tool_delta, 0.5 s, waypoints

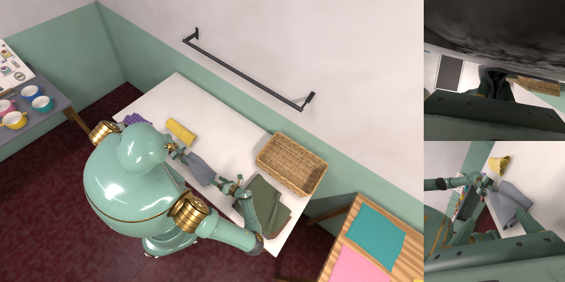R 93 1176 437, -72 36 60, 65 66 39, 91. L -85 1265 582, 71 38 -60, 64 1 77, 18. Base. Camera 1288, 5 86 51, 100 -6 0

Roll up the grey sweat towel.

R500501501501500434504 L501500500500500500494 B500500500
